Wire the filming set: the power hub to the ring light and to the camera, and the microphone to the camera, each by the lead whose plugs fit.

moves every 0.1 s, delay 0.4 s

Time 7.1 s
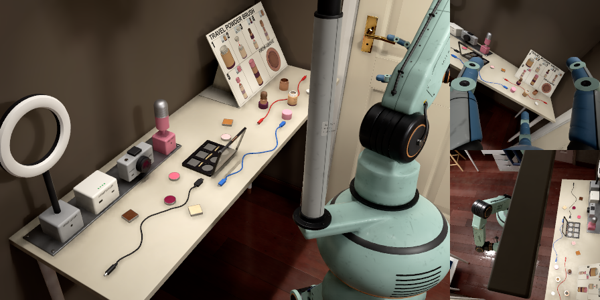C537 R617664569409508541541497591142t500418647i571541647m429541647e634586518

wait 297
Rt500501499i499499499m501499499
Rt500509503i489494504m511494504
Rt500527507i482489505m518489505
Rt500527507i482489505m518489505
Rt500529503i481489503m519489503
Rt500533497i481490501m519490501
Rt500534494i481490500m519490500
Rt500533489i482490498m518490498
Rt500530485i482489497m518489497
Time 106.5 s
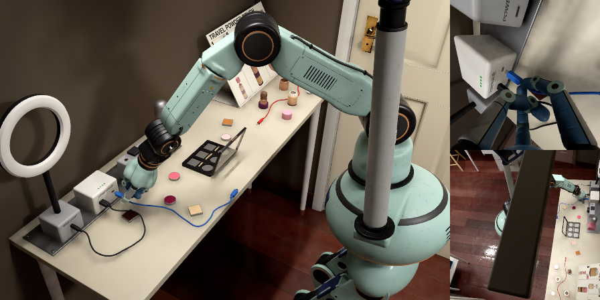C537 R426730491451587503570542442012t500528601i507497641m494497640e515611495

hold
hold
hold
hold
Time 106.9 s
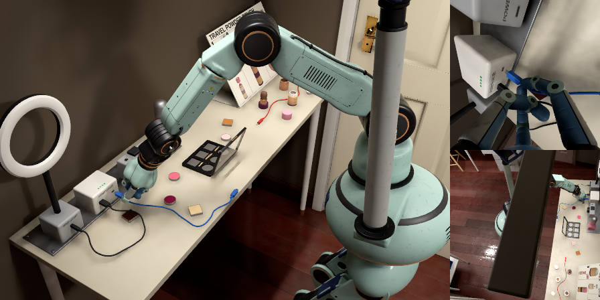C537 R426730491451587503570542442012t500528601i507497641m494497640e515611495

hold
hold
hold
R498499501
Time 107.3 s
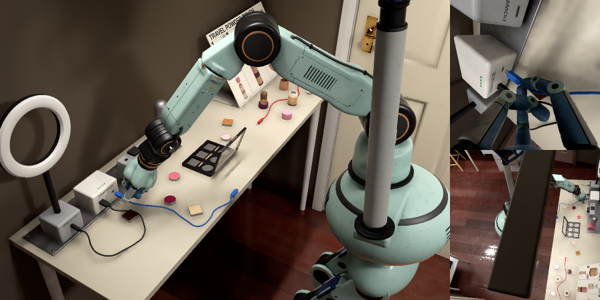C537 R426730491451587503570542442012t500528601i507497641m494497640e515611495

R497499502
R497500502
R497500502
R497500502
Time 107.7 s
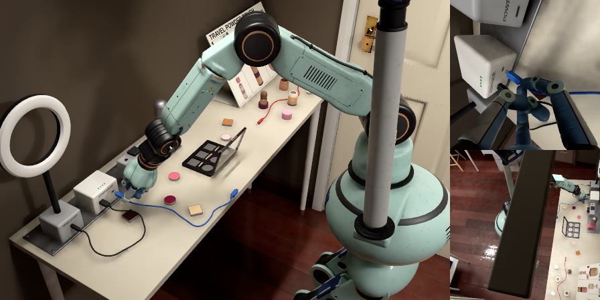C537 R426730491451587503570542442012t500528601i507497641m494497640e515611495

R497499502
R496499503
R495499504
R495498504
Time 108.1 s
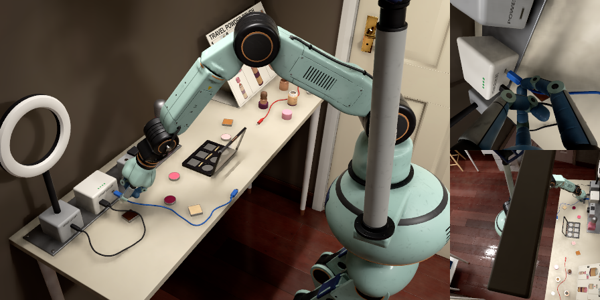C537 R425730492451587503570541442012t500528601i507497641m494497640e515612495

R495498504
R495499503
Rt500501501
hold
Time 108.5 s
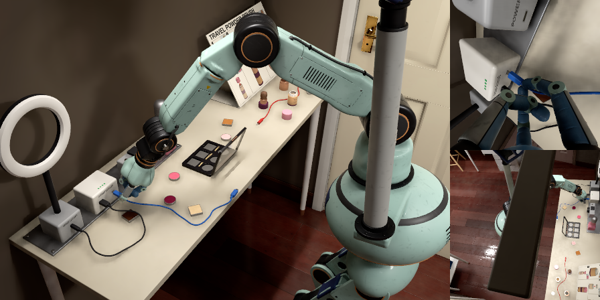C537 R424729493451587503570541442011t500528601i507500641m494501641e514612495

Rt500500498
hold
hold
R494497503
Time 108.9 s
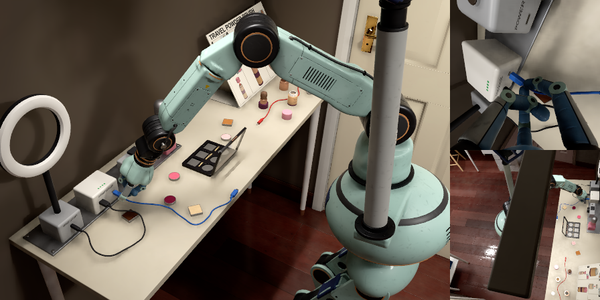C537 R423729493451587503570541442012t500528602i507502642m494502641e514612496

R493496505
R492496506
R490498506
R489498506
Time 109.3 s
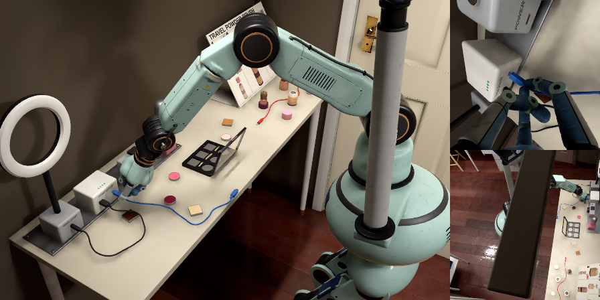C537 R423729493451587503570541442012t500528600i507502642m494502641e514612496

R491498506
R491499506
hold
hold
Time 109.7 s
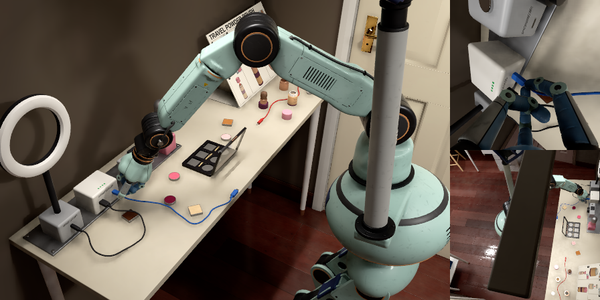C537 R422728494452588502571541442014t500528600i507505642m494506642e514613496

hold
hold
Rt500500501
hold
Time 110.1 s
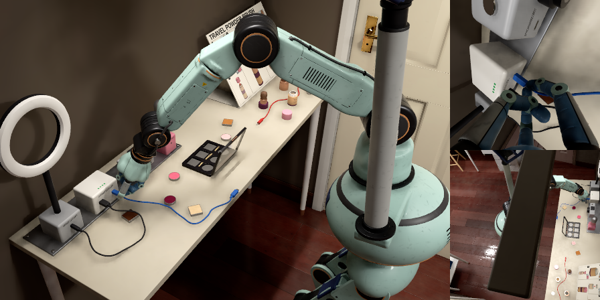C537 R422728494452588502571540442016t500528600i507507643m494508642e514613496

R496500501t500500502
R501502497
R505503494
R508502493
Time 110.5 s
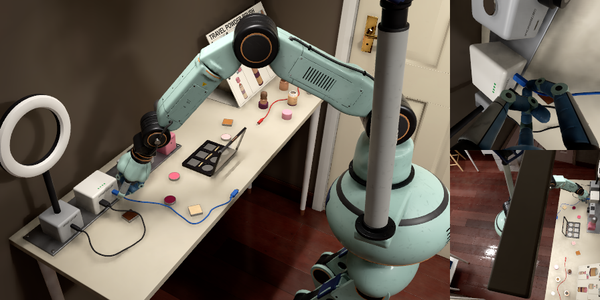C537 R422728495452588502571540442016t500528600i507507643m494508643e514613497

R507501494t500500499i485497491m516495489
Rt500500498i484501492m516499490
hold
Rm516501490
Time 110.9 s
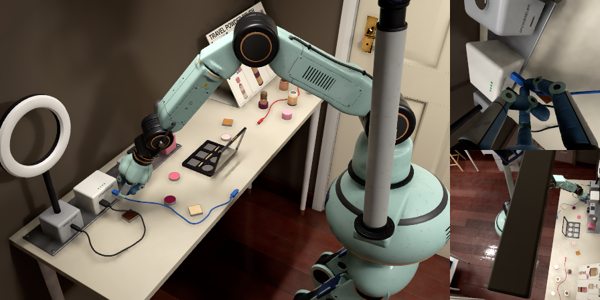C537 R423728493451587503570541442012t500528602i507499641m494500641e515612495

Ri485501492
Rt500500501i485500491m516500490
hold
hold
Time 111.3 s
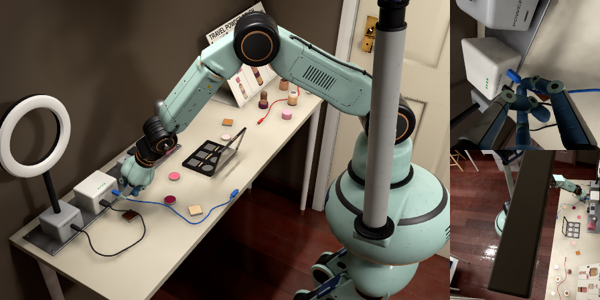C537 R424729492451587503570542442011t500528600i506498641m494497640e515611495

hold
hold
hold
hold
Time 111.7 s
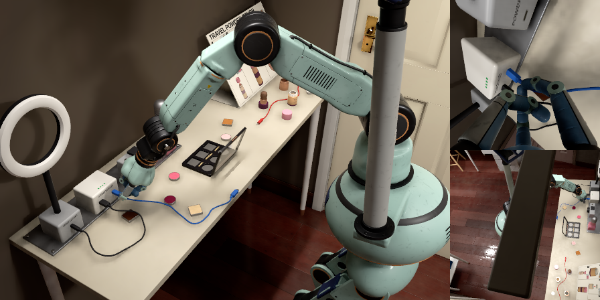C537 R424729492451587503570542442011t500528601i506498641m495497640e515611495

hold
hold
hold
hold
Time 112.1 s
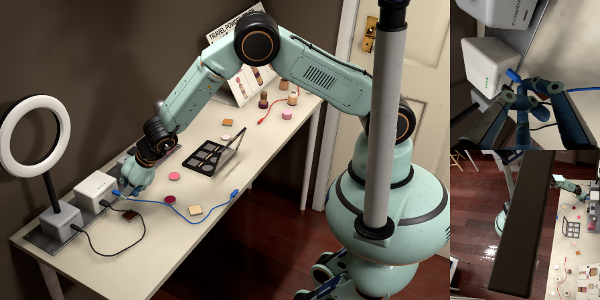C537 R424729492451587503570542442011t500528601i506498641m495497640e515611495

Rt500500501i510506502m490506502
Rt500500502i509505501m491505501
Ri509505501m491505502
Ri510507504m490508505
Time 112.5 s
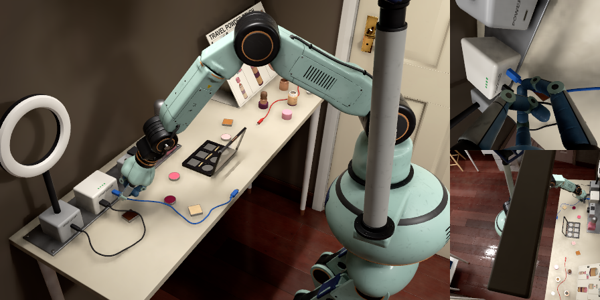C537 R424729492451587503570542442011t500528601i506498641m495497640e515611495

Rt500500498i505506505m495507505
Rt500500497i502505504
Ri498502502m501502502
Rm501501501
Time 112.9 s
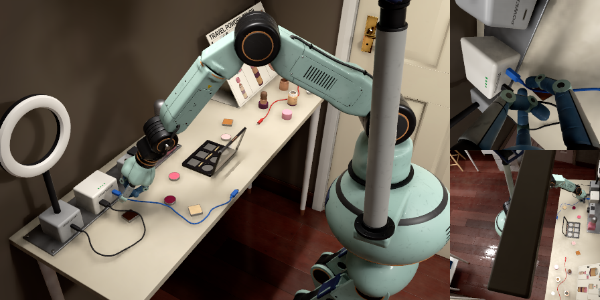C537 R425729492451587503570542442022t500528603i514503642m486502641e515611495

Rt500500501
hold
hold
Rt500500502
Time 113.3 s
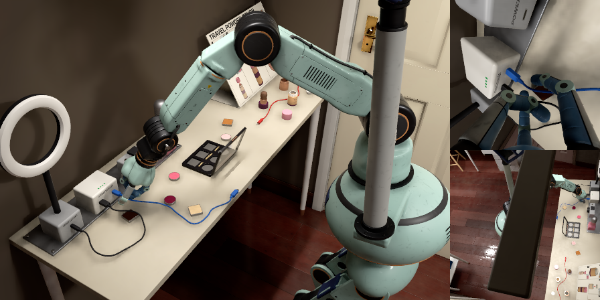C537 R425729492451587503570542442029t500528600i518509646m483509646e515611495

hold
R502498500
R505493500
R508488499501498500500
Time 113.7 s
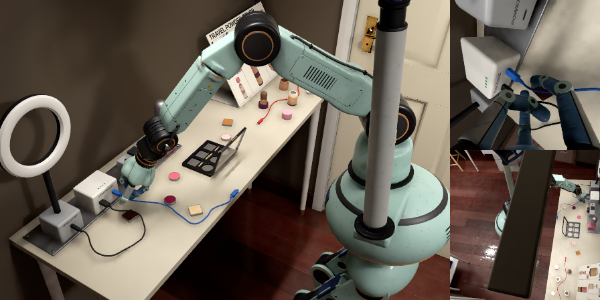C537 R425729492451587503570542442028t500528601i517509647m483509646e515611495

R510484499502497500500
R513484499503493501500
R515486499505488501500
R516490500508483501500
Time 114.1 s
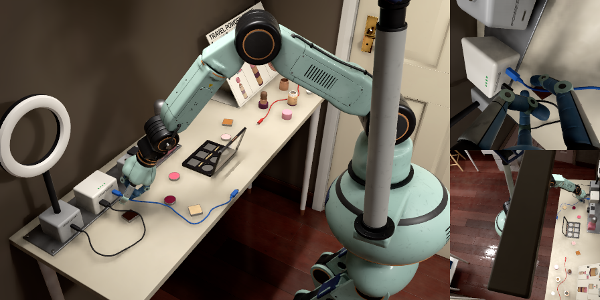C537 R426726492451587503570542442028t500528603i517509647m483509646e517608495

R517494500510479501500
R517496500510476502500
R516498500510475502500
R516498500510474502500
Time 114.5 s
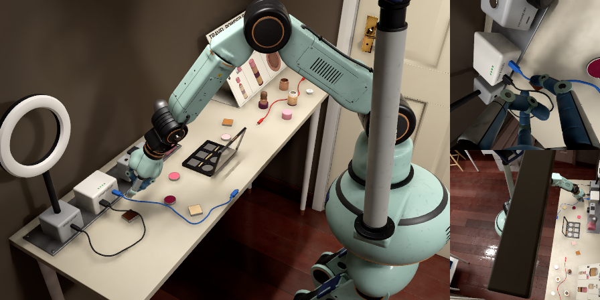C537 R433720492449586501578547459028t500528603i517509647m483509646e522601496

R517499500510474502500
R518499500510473502500
R519500500509472502500
R519500501508472502500
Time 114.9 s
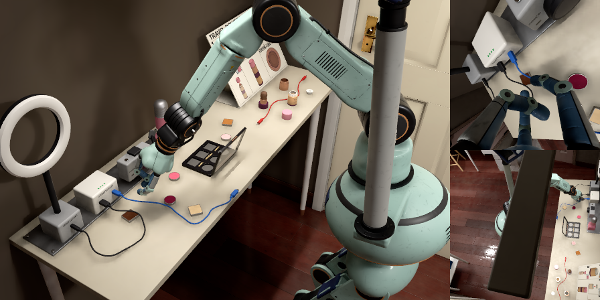C537 R439718492447585495585553498028t500528603i517509647m483509646e526597498

R518500501508472502500
R518500501508471502500
R518500501507471502500
R518501501507472502500
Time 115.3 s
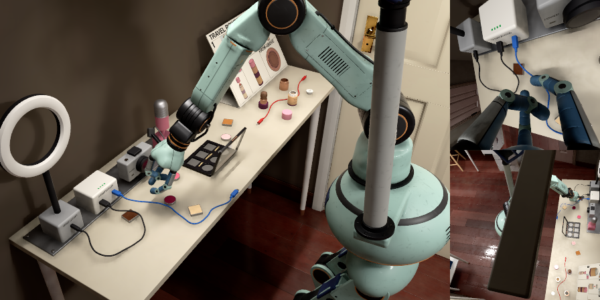C537 R446717492447584487577554535028t500528603i517509647m483509646e529594501

R517501501507472501500
R517501502506471501500
R517501502506471501500
R517501502506471501500
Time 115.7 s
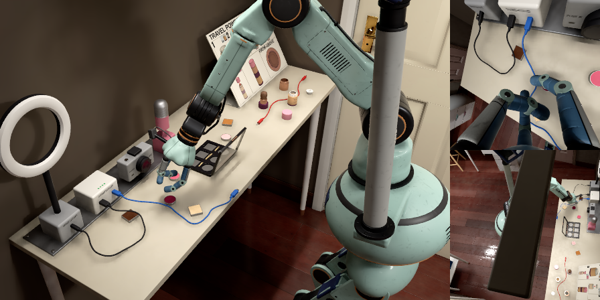C537 R455717492453585474547549573028t500528603i517509647m483509646e532592505

R516501501506471501500
R515501501506471501500
R515500501506471501500
R515500501506471500500
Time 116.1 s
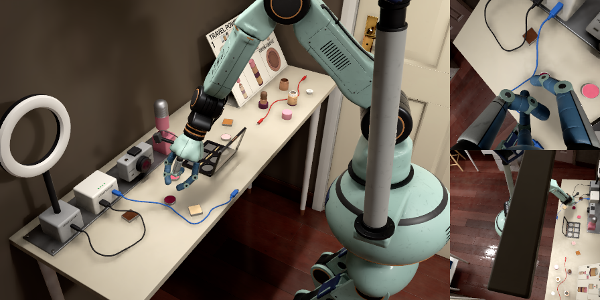C537 R462718493463587466515542590028t500528603i517509647m483509646e533592508

R515500500506471500500
R514501500506471499500
R514501500506471498500
R514500501506471498500
